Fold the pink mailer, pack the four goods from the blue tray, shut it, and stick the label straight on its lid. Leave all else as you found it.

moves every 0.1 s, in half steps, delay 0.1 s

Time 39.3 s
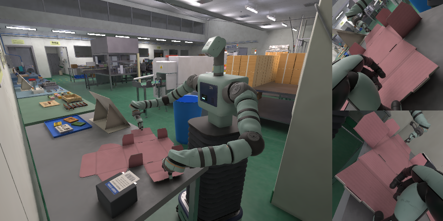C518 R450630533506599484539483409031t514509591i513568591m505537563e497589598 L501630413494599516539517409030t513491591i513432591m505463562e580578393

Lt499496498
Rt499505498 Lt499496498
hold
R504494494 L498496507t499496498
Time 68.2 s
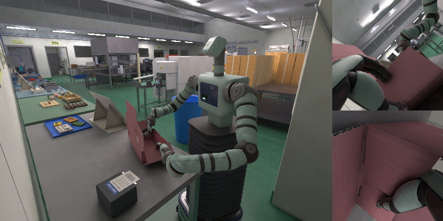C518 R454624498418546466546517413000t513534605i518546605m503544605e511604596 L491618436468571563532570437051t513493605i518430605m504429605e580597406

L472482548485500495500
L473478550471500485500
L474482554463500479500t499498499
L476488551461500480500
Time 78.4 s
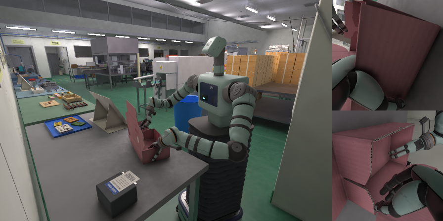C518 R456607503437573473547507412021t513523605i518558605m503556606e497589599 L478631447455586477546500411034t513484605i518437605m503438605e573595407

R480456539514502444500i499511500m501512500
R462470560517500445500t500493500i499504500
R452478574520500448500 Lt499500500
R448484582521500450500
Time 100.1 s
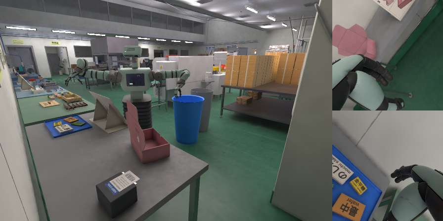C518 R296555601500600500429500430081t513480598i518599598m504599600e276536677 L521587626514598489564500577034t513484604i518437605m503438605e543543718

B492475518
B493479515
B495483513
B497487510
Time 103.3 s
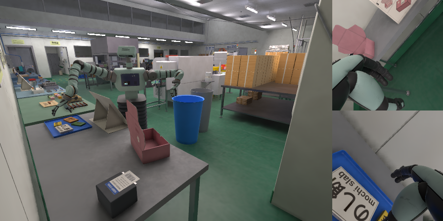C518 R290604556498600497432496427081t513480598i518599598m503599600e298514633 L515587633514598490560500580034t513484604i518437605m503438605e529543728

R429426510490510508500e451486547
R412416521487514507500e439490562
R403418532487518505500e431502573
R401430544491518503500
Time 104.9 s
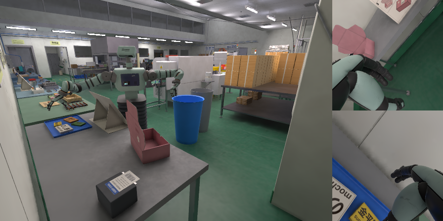C518 R283597562499600498429498429081t513480598i518599598m504599600e278574648 L515587634514598490559500580034t513484604i518437605m503438605e529542728

R540494488500490500500e524518477
R516496497e509508490
R503496501
R499498503500500500500
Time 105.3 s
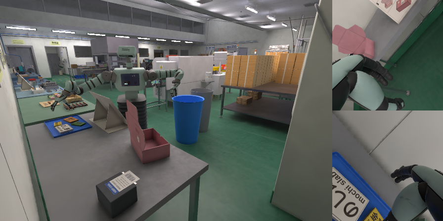C518 R289597560498600498433498426081t513480598i518599598m503599600e281576645 L515587634514598490559500580034t513484604i518437605m503438605e529542728

hold
Rm500501500
R503522490
R510558475
R513576466
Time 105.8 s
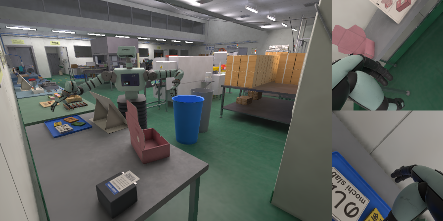C518 R289601558498600498433498426081t513480598i518599598m503600600e283579644 L515587634514598490559500580034t513484604i518437605m503438605e529542728

R514580463
R514580463
R514578463
R510570475
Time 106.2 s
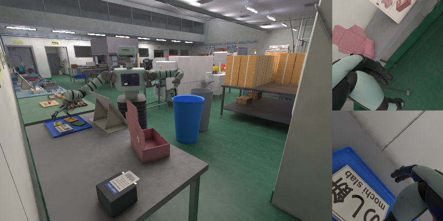C518 R292619549498600499432498426081t513480598i518599598m503600600e291585639 L515587634514598490559500580034t513484604i518437605m503438605e529542728

R506560492
R500546500
R499532503
R499518503
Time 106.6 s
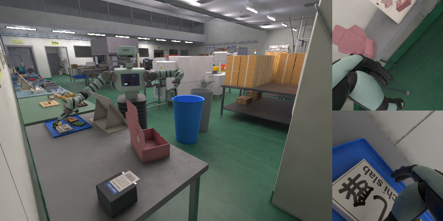C518 R293632547498600499433498426081t513480598i518599598m503600600e294588638 L515587634514598490560500580034t513484604i518437605m503438605e529542728

hold
hold
hold
hold
hold
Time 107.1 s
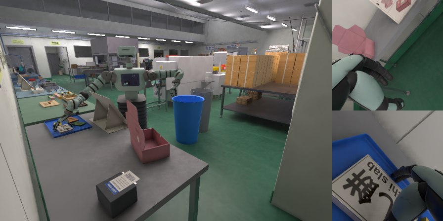C518 R294634547498600498433498426081t513480598i518599598m503600600e294588638 L515587634514598490559500580034t513484604i518437605m503438605e529542728

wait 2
R500496500t500504502i500496503m500495503
Rt500505502i500495503m500494503
Ri500494503m500494503
Rt500502501i500494503m500494503
Rt500501501m500495503
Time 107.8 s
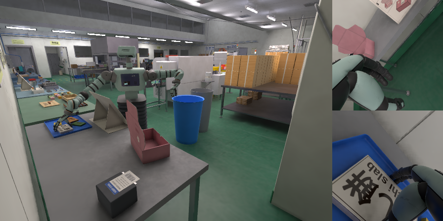C518 R294634546498600498433498426081t513484600i518593602m504594603e294588638 L515587634514598490560500580034t513484604i518437605m503438605e529542728

Rt500501501i500496502m500495502
Rt500502501i500496502m500493501
Rt500505503
Ri500499500
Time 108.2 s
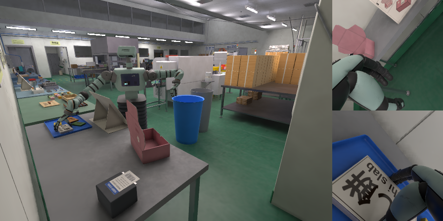C518 R294633546498600498433497426081t512486601i518590604m504589605e294588638 L515587634514598490560500580034t513484604i518437605m503438605e529542728

Rt501500500i500501500m500495501
Rm500494500
Rt500505502i500499501m500498501
Rt500516504i500492502m500495501
Rt500526505i499485503m500492501
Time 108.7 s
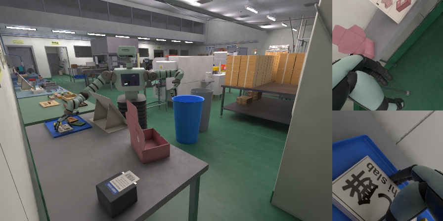C518 R294633546498600498433497426081t513485602i518590604m503587605e294588638 L515587634514598490560500580034t513484604i518437605m503438605e529542728

Rt501531505i499483504m500490501
hold
R499500503
Ri500484503
R499500503
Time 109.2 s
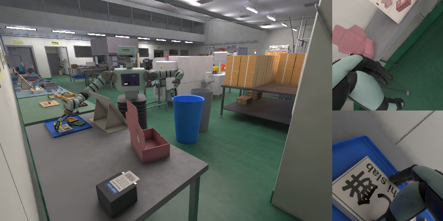C518 R294633547498600498433497426081t512487602i518589604m503586606e294588638 L515587634514598490560500580034t513484604i518437605m503438605e529542728

hold
R499498503
hold
R499496503
hold
R499492503
R499488503
R501478502
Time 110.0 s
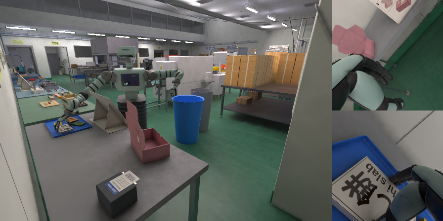C518 R294632547498600498433497426081t512487602i518588604m503586606e294588638 L515587634514598490560500580034t513484604i518437605m503438605e529542728

R501462502
R501444502
R501424502e488474491
R501412502
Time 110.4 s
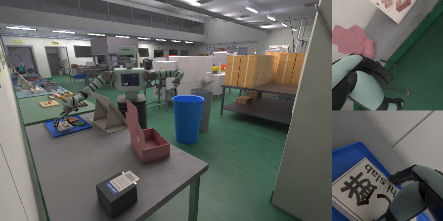C518 R294621547498600498433497426081t512487602i518588605m503586606e292584638 L515587634514598490560500580034t513484604i518437605m503438605e529542728

R500406506
R502402512
R506400517
R507400519
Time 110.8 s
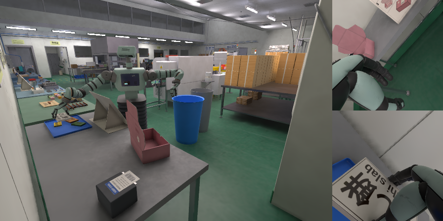C518 R294603548498600498433497426081t512487602i518588605m503586606e289579636 L515587634514598490559500580034t513484604i518437605m503438605e529542728

R507400521
R507398521e494460483
R507398521
R507400521
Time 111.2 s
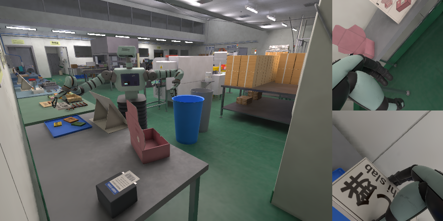C518 R296581552498600498433497426081t512487602i518588605m503586606e288571633 L515587634514598490559500580034t513484604i518437605m503438605e529542728

R507400521
R507400519e487428488
R507402519e475404500
R505408520e479406505
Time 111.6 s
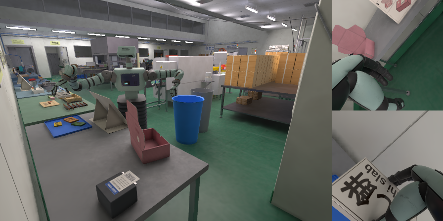C518 R298560556498600498433497426081t512487602i518588605m503586606e285555631 L515587633514598490559500580034t513484604i518437605m503438605e529542728

R504420518e487420507
R503440514e494442506 Le499506498
R501466508
R499488504
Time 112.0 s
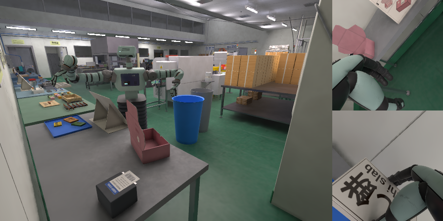C518 R299546559498600498433497426081t512487602i518588605m503586606e283542632 L515587634514598490559500580034t513484604i518437605m503438605e529543728

hold
hold
hold
B502503499
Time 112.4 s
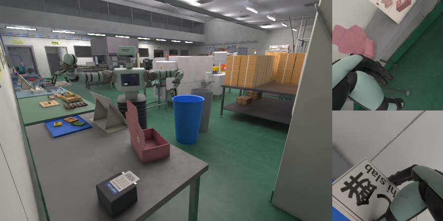C518 R298546559498600498433498426081t512487602i518588605m503586606e283542632 L515587633514598490559500580034t513484604i518437605m503438605e529543728

B504507498
B507511497
B510516497
B512521496
